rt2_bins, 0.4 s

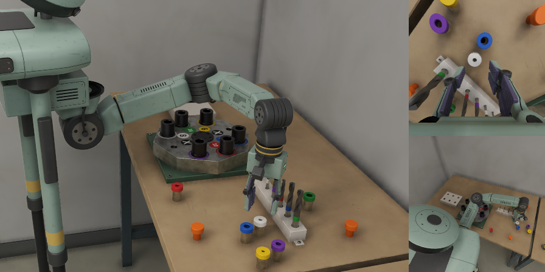R 553 -426 80, 0 0 -100, -62 78 0, 50. Base. Camera -100 -1281 787, 44 78 -44, 88 -46 5

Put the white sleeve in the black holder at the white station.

0 122 120 127 128 128 78 148 128 128 128
